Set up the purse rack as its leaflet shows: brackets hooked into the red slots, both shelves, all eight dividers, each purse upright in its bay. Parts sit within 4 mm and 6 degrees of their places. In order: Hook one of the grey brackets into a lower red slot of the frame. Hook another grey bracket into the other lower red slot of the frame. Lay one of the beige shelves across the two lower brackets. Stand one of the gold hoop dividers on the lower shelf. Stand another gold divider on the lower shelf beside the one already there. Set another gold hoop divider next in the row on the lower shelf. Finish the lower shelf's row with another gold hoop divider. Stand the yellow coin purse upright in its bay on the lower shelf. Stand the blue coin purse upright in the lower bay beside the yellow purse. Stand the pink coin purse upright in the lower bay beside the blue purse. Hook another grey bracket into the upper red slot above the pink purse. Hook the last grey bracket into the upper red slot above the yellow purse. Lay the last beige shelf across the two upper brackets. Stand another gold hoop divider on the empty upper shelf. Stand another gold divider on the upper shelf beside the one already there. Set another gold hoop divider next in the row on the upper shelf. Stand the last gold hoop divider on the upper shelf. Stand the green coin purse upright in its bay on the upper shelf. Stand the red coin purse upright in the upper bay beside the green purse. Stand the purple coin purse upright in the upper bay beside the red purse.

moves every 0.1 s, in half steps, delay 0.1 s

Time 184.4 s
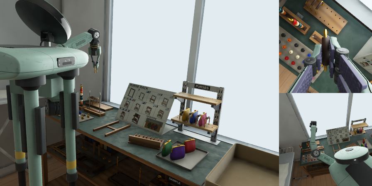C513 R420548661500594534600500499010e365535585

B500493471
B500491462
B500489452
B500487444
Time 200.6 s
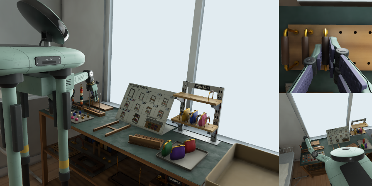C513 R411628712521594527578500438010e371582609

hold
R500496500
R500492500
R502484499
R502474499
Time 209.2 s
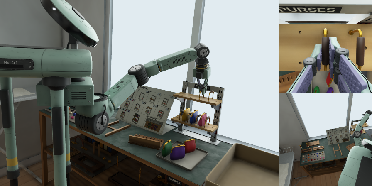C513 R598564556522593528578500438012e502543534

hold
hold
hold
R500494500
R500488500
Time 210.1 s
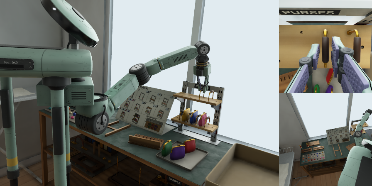C513 R597560556522594527578500438021e503541531

R468442523500516500500
R456454535500522500500
R452470543500522500500
R454482544500520500500
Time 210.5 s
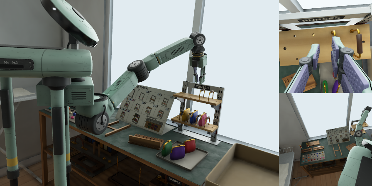C513 R591547561525594525571500430021e500537530

R467492531500516500500
R478498521500510500500
hold
hold
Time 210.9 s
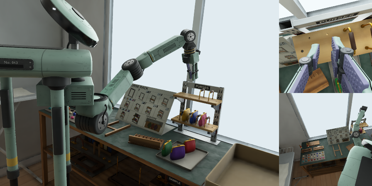C513 R584545567527594522562500422021e493537535

R500500500
hold
hold
hold
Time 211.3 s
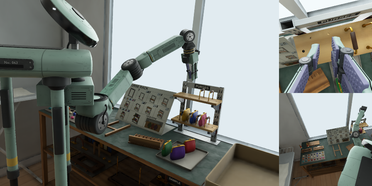C513 R583545568528594522562500422021e493537535

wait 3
B500501503
B501504511
R499502503 B502509524
B503514537
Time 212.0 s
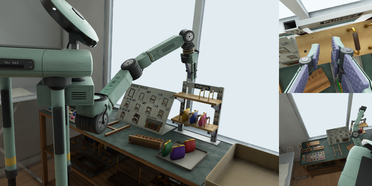C513 R582545571527594522563500422021e492537537

B504518547
B505522556
B505525565
B505527571
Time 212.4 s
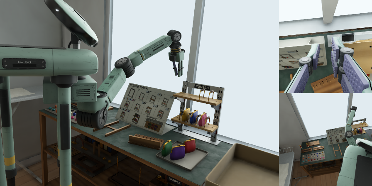C513 R564545602524594526573500431021e480537556

B505529575
B506529575
B506528574
B505527572
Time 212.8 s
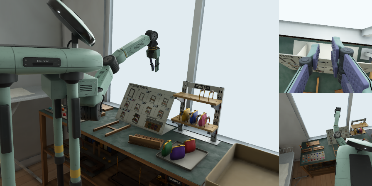C513 R527545646518594530586500449021e455537583

B504525565
B504523558
B504519549
B504515539
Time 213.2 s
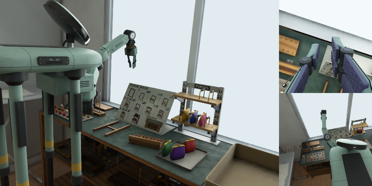C513 R485545679512594533594500467021e427537603

B503510528
B501505514
hold
hold
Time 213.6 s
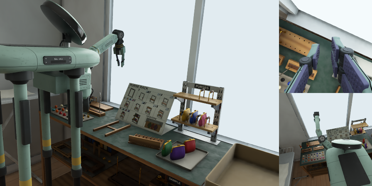C513 R465545691509594534597499475021e414537610

hold
R498500501
hold
hold
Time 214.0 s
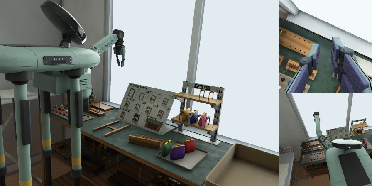C513 R466545691509594534597500475021e414537610

hold
R493508504500502500500
R484520508500504500500
R465538516500506500500
R452554522500508500500
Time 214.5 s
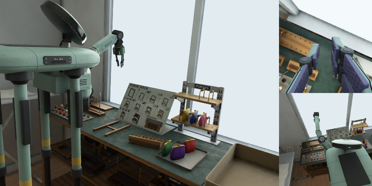C513 R464547691509594534597500474021e412538610

R439568527500512500500
R431576530499514498500
R425580532499514498500
R427578531498514501500
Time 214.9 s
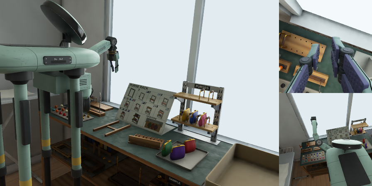C513 R451561697512594533594500466021e398546611

R427580531498514501500
R427582531500514500500
R427580531500514500500
R428580528500514500500
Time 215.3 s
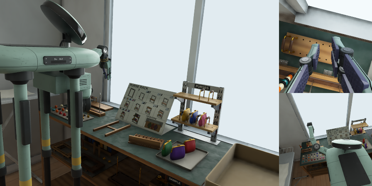C513 R436578703515594531590500457021e386556612

R428580528500514500500
R428578528500514500500
R426580526500512500500
R428580528501512502500
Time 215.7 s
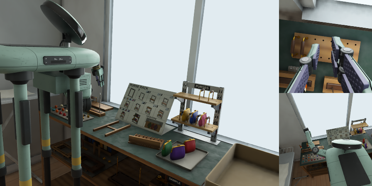C513 R420595709518594529585500447021e379566611

R434572524501512502500
R446560520500510500500
R461542513500508500500
R475526509
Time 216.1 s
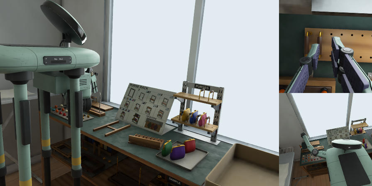C513 R406611714521594527580500440021e376575611

R489512505
hold
hold
hold
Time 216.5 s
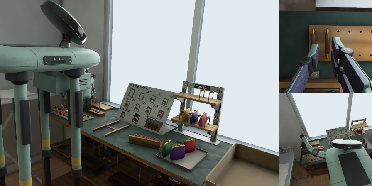C513 R402614715521594527579500438021e376577612

hold
hold
hold
R502498499
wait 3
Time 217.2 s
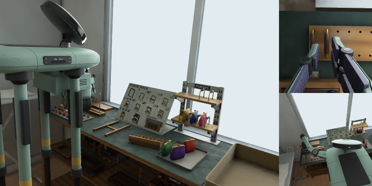C513 R403614715521594527579500438021e376576612

R504510502
R505520504500502500500
R508534505
R509544506
R508548505
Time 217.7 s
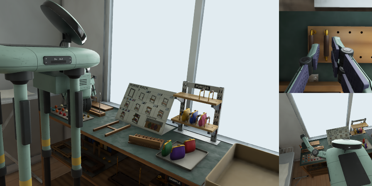C513 R403618716521594527578500438021e377578612

R503544501
R499532498
R498520501
hold
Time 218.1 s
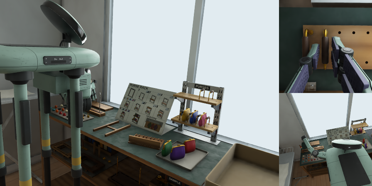C513 R404627716521594527578500438021e376583612

hold
R502500499
R500500500500500500479
hold
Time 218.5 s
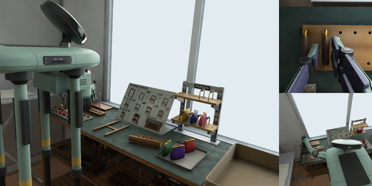C513 R404628717521594527578500438021e376584612

R500500500
hold
hold
hold
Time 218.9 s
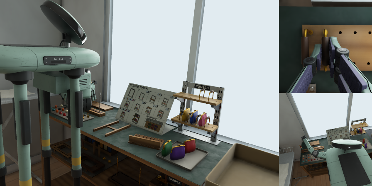C513 R404628717521594527578500438011e376584612

hold
hold
hold
hold
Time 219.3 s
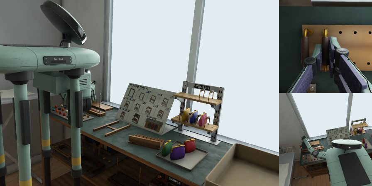C513 R404628717521594527578500438010e376584612

R500496500
R500492500
R500484500
R500474500
R502458496
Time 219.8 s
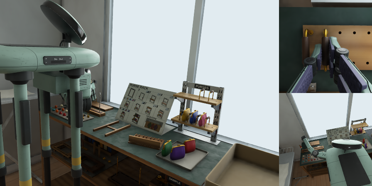C513 R404627716521594527578500438010e376583612

R503444491
R510432479
R520424468
R533422455
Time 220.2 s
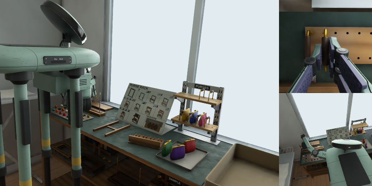C513 R406615714521594527578500438010e375577611

R542426444
R553432435
R558440431e482476483
R563446431e486482485
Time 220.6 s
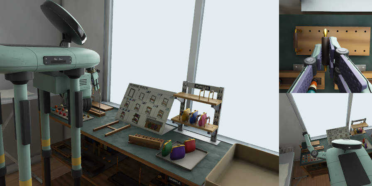C513 R413601705521594527578501438010e370570606

R567450430
R569454427
R569458427
R572460427
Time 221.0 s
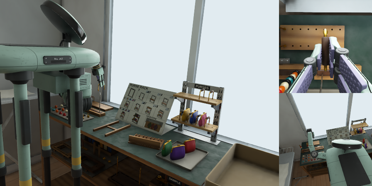C513 R428588688521594528579501438010e367565603

R574460426
R575462428
R573464429
R575466428
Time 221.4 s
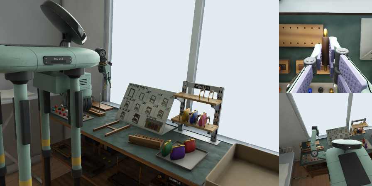C513 R444580673521594527579501438010e368559602

R576468427
R578470426
R576470427
R576470427
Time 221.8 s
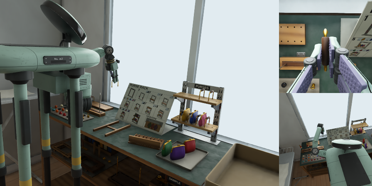C513 R460573657521594527578500438010e374551602

R578470428e548470512
R576474429e557490525
R579476427e562490526
R579476430e565474515
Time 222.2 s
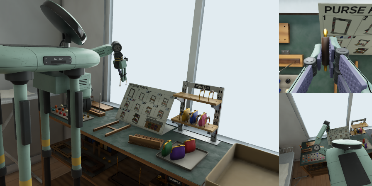C513 R477567642521594527578500438010e384546605

R579476430e570478516
R580476429e580486520
R582478428e581480512
R580480429e586482508
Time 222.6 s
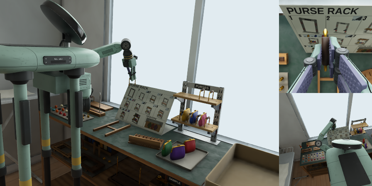C513 R492562628521594527578500438010e399541609

R580480432e594490508
R581482433e589482497
R582482432e596486493
R581482431e599494491
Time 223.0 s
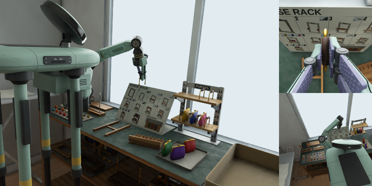C513 R512557612521594527578500438010e418537610

R584486431e600488481
R585488436e591482472
R585484433e603498471
R587486432e604502466
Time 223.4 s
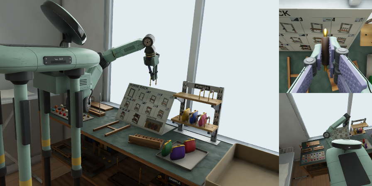C513 R530554598521594527578500438010e439534607

R587492436e594494454
R587492439e586490445
R588492438e587496439
R592496440e588500434
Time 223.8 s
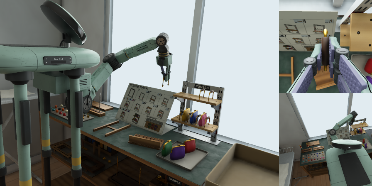C513 R546552585520594527579501438010e461534597

R595498444e588504426
R597502447
R593508456
R589510464
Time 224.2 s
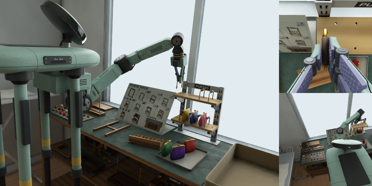C513 R569551571520594527579501438010e480535581

R576512474
R555510486
R533508495
R516502502
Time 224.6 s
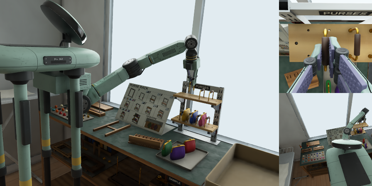C513 R585554565521594527578500438010e493538563

R506500501
hold
R500500500500498500500
hold
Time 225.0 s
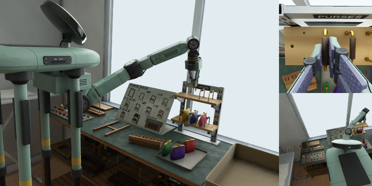C513 R587554565521594527578500438010e495539561

R500500500500500500500
hold
R500506500
R500512500
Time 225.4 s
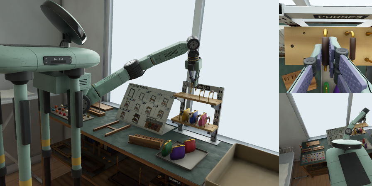C513 R587554565521594527579500438010e495539560

R501520502502502499500
R501524502
R500526500
R500522500
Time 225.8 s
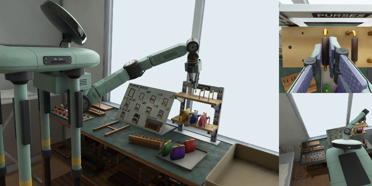C513 R587558565522594528578500438010e494540565

R500520500
R500518500
R500514500
R501508502
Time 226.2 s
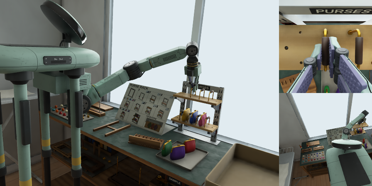C513 R587562565522594528578500438010e493542568

R500504500
hold
hold
hold
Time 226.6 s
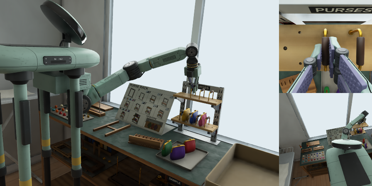C513 R587563565522594528578500438010e493542569

R501502502500500500511
hold
R500502500
hold
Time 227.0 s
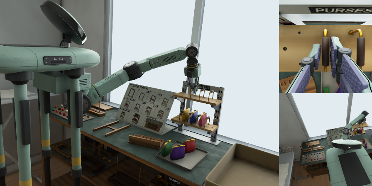C513 R587564565522593528578500438020e493542569

hold
hold
R500494500
R500486500
R497472499
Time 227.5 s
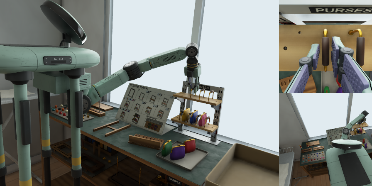C513 R587563565522593528578500438021e493542569

R491460501
R477452508
R460454519
R439468535
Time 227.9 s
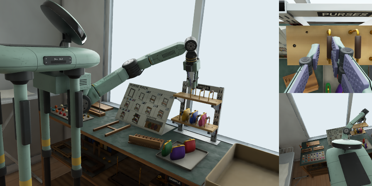C513 R583554566522593528578500438021e492538567

R423484547
R413494557
R409500561
R408506564
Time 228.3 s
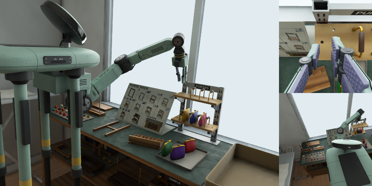C513 R569551575523593528578500438021e478534582

R409510566e417508575
R412514566e419516569
R413516568
R411516569
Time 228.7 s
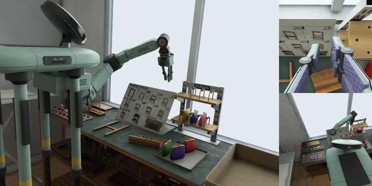C513 R547553590523593528578500438021e459535599

R414518570
R416520569
R416522569
R415522572e416536535
